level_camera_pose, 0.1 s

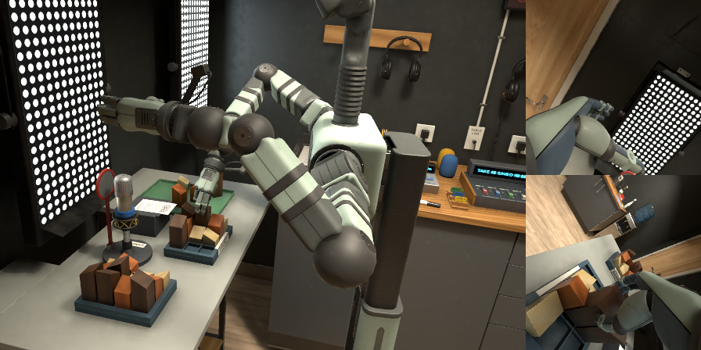R -138 596 1149, -21 98 -6, -20 -10 -97, 33, tips 13 16 105, 20 62 105, 5 62 105, -8 36 47. L -224 195 776, -36 9 93, 93 4 36, 81, tips 13 10 103, 18 -89 104, 3 -89 105, -11 -90 102. Base. Camera 710, 3 38 92, 100 -7 0
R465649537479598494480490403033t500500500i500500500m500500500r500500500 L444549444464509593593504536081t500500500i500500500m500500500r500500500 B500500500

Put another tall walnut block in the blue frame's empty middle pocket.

R465650537480598495480491403018t501516497i499492498m500493498
